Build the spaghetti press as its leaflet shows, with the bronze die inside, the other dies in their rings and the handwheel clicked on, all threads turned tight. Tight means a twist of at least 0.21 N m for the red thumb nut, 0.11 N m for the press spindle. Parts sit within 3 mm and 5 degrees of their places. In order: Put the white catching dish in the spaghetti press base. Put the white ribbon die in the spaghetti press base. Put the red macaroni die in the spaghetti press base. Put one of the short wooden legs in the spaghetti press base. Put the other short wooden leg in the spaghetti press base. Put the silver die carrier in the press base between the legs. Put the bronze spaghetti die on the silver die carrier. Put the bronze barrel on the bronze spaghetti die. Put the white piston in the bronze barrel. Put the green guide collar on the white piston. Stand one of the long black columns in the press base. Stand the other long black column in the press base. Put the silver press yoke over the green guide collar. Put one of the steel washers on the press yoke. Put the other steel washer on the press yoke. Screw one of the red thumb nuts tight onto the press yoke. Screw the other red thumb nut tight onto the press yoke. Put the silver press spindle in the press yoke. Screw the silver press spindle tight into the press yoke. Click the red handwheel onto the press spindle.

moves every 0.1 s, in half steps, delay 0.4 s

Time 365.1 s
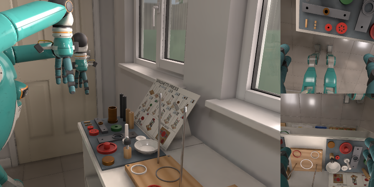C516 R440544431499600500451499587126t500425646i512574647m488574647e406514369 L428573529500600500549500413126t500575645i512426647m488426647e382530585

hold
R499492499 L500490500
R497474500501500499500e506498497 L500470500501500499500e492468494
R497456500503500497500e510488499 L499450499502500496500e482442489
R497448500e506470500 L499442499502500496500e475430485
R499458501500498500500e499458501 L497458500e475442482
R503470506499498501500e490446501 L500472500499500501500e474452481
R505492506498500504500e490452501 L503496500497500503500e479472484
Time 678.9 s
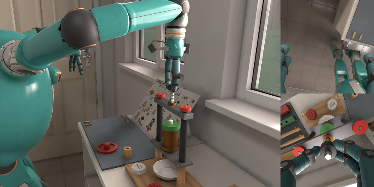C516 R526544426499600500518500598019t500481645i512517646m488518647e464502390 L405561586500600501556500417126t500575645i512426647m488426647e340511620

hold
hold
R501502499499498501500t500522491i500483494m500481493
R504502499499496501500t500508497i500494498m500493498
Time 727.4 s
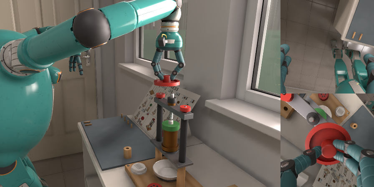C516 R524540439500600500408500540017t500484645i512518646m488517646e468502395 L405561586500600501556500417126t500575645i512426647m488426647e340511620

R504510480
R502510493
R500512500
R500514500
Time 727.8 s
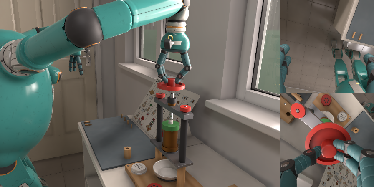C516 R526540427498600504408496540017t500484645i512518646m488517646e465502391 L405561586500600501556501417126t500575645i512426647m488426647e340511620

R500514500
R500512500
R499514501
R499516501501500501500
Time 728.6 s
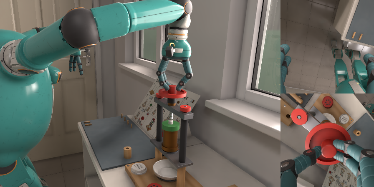C516 R526546426497600504408496540017t500484645i512518646m488517646e464502390 L405561586500600501556501417126t500575645i512426647m488426647e340511620

R500510500
R500514500
R500518500
R500522500
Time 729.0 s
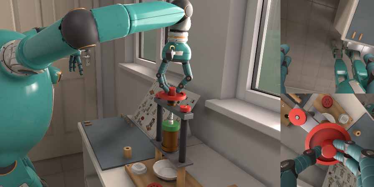C516 R527547426497600504408496540017t500484645i512518646m488517646e464502390 L405561586500600501556501417126t500575645i512426647m488426647e340511620

R500526500
R500528500
R500528500
hold
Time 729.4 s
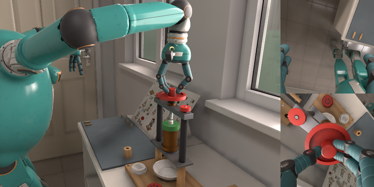C516 R527547426498600504408496540017t500484644i512518645m488517646e464502390 L405561586500600501556500417126t500575645i512426647m488426647e340511620

R500526500
R500518500
R500508500
R500502500
R500496500
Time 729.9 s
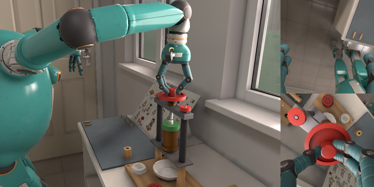C516 R527548426498600504408497540016t500484644i512517645m488517646e464502390 L405561586500600501556500417126t500575645i512426647m488426647e340511620

R500492500
R500488500
R500488500
hold
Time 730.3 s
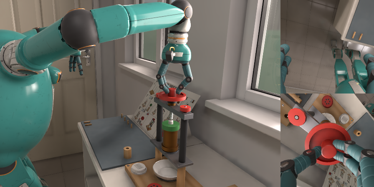C516 R527547426497600504408496540017t500484644i512518645m488517646e464503390 L405561586500600501556501417126t500575645i512426647m488426647e340511620

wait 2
R499488501t500520490i500484494m500482493
Rt500507497i500494498m500494498
R499486501t500499500i500501500m500501500
R499482501t500498500i500502500m500502500
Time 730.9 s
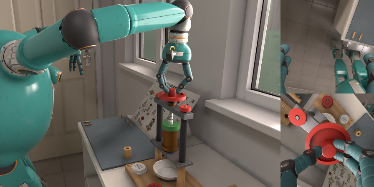C516 R527547426497600504408496540017t500484645i512518646m488518647e464502390 L406561586500600501556501417126t500575645i512426647m488426647e340511620

R499470501t500497500i500503500m500503500
R500456500t500494500i500505500m500505500
R503434500497500500500t500494500i500503500
R501420501i500502500
R500430500t500497501i500501500
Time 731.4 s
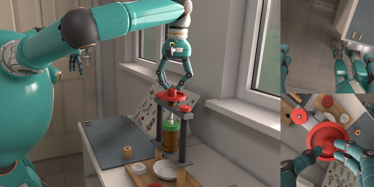C516 R526542426498600504408496540022t500482645i512520646m488520647e465502390 L405561586500600501556501417126t500575645i512426647m488426647e340511620

R500446500e506480519 Le500498500
R500456500e499468517
R500466500e497472511 Le499504501
Re497484506
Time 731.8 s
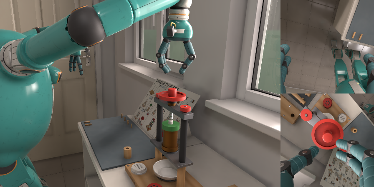C516 R526528427498600504408496540031t500476645i512524646m488524647e468500395 L405561586500600501556501417126t500575645i512426647m488426647e340511620

hold
hold
hold
hold
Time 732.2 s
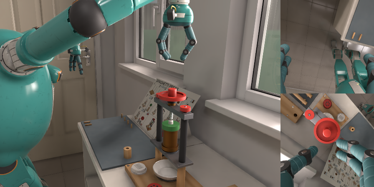C516 R526522427497600504408495540032t500475646i512524646m488524647e468495398 L405562586500600500556500417126t500575645i512426647m488426647e340512620

R500500500
hold
hold
hold
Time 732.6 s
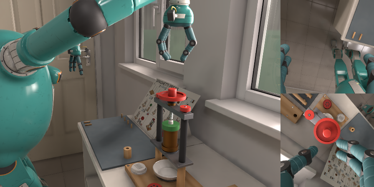C516 R526521426497600504408496540032t500475646i512524646m488524647e467495397 L405561586500600501556501417126t500575645i512426647m488426647e340511620

hold
hold
hold
hold
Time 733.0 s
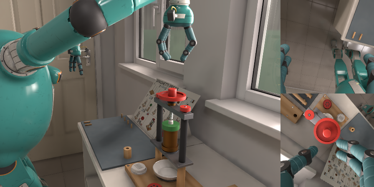C516 R526521427497600504408496540032t500475646i512524646m488524647e467495397 L405561586500600501556501417126t500575645i512426647m488426647e340511620

hold
hold
hold
hold
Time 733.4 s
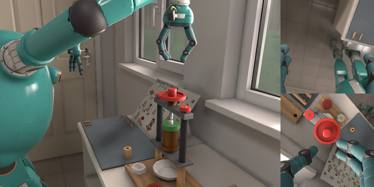C516 R526521427497600504408496540032t500475646i512524646m488524647e467495397 L405561586500600501556501417126t500575645i512426647m488426647e340511620

done
